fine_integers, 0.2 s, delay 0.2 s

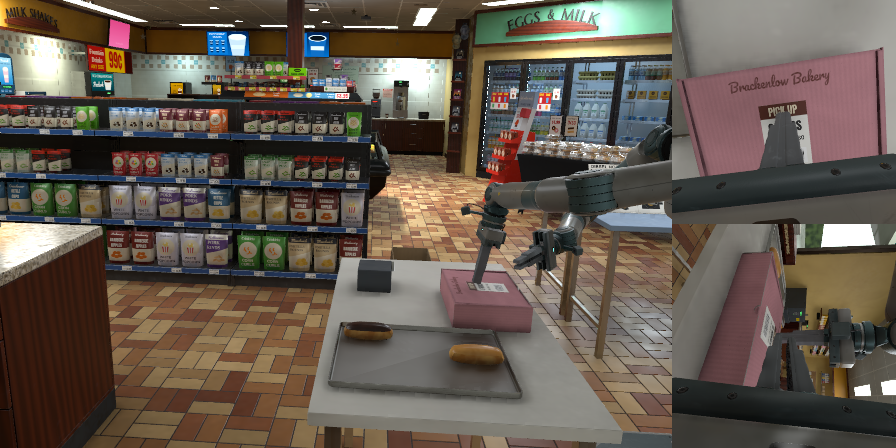R 543 -72 128, 72 67 -16, 21 1 98, 8. L 679 0 97, 18 0 -98, 1 -100 0, 0. Base. Camera 983 1612 630, 7 -97 -23, -100 -8 2
54289,-7196,12828,9749,18724,16936,814,67892,-50,9711,-31289,-218,-2765,0,0,0,0

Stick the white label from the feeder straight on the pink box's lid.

51439,-10724,15578,9737,18643,17041,4814,65384,-59,8359,-31293,-217,-2759,0,-2,6,0
